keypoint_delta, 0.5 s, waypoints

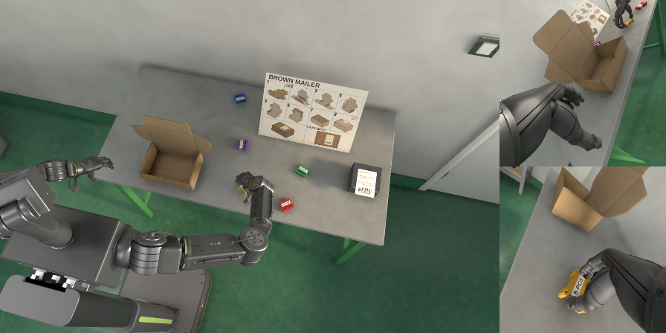R -67 1429 550, -3 100 3, -68 -4 73, 37, tips 13 8 104, 17 54 105, 3 61 105, -11 61 102, -23 53 92. L -628 1314 572, 6 100 5, -74 8 -66, 67, tips 13 1 104, 18 -79 105, 4 -79 105, -11 -80 102, -23 -80 90. Base. Camera 2237, -2 91 41, 100 3 0

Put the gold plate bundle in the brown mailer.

R410423523508495496531504477t500525496i500488496m501494499r500497499l500500500 L500500499496500498503499503t500501500i500500500m500500500r500500500l501499499 B500500500
